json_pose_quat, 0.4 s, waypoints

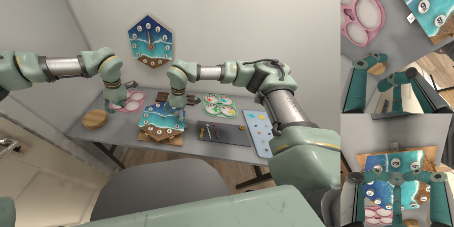R 479 -103 101, 0 0 -100, -60 80 0, 29, tips 0 -23 133, 19 11 133, -19 11 133. L 520 177 151, 10 17 -98, -49 -85 -19, 46, tips 0 -29 102, 28 -16 147, -28 -16 147. Base. Camera 104 -12 558, 64 -10 -76, -15 -99 0
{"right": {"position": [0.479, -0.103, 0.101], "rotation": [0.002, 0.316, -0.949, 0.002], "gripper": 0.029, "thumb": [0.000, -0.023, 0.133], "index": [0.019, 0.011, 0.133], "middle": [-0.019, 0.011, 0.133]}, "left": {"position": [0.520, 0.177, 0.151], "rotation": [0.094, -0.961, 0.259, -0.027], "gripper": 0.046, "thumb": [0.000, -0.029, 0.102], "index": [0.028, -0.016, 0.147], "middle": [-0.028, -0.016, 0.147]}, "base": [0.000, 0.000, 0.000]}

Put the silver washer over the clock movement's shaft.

{"right": {"position": [0.509, -0.017, 0.099], "rotation": [-0.001, 0.316, -0.949, 0.000], "gripper": 0.014, "thumb": [0.000, -0.021, 0.132], "index": [0.013, 0.008, 0.130], "middle": [-0.014, 0.008, 0.130]}, "left": {"position": [0.520, 0.178, 0.151], "thumb": [0.000, -0.028, 0.102], "index": [0.027, -0.016, 0.147], "middle": [-0.028, -0.017, 0.147]}}
